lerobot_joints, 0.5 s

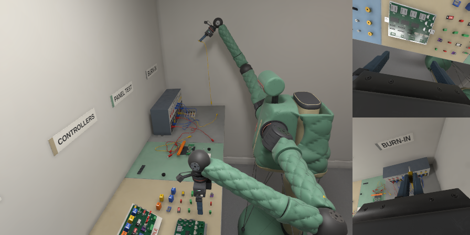R joints 150 72 -90 72 90 -100 1, 589 -777 778, 77 -1 -64, -1 -100 0, 11. L joints 116 102 -92 116 -85 113 -165, 456 698 256, 0 0 -100, 0 -100 0, 110. Torso joints 573. Base. Camera 341 1438 987, 23 -89 -40, -97 -20 -10
{"right_j1.pos": 150.1, "right_j2.pos": 71.6, "right_j3.pos": -90.1, "right_j4.pos": 72.2, "right_j5.pos": 89.8, "right_j6.pos": -99.7, "right_j7.pos": 1.1, "right_grip.pos": 10, "left_j1.pos": 116.2, "left_j2.pos": 102.4, "left_j3.pos": -92.4, "left_j4.pos": 115.9, "left_j5.pos": -84.7, "left_j6.pos": 113.1, "left_j7.pos": -165.2, "left_grip.pos": 100, "t1.pos": 572.6, "forward.pos": 0.0, "left.pos": 0.0, "turn_left.pos": 0.0}

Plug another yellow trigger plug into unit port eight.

{"right_j1.pos": 150.0, "right_j2.pos": 71.5, "right_j3.pos": -90.0, "right_j4.pos": 72.3, "right_j5.pos": 89.8, "right_j6.pos": -99.7, "right_j7.pos": 1.2, "right_grip.pos": 0, "left_j1.pos": 116.2, "left_j2.pos": 102.4, "left_j3.pos": -92.4, "left_j4.pos": 115.9, "left_j5.pos": -84.7, "left_j6.pos": 113.1, "left_j7.pos": -165.2, "left_grip.pos": 100, "t1.pos": 572.6, "forward.pos": 0.0, "left.pos": 0.0, "turn_left.pos": 0.0}
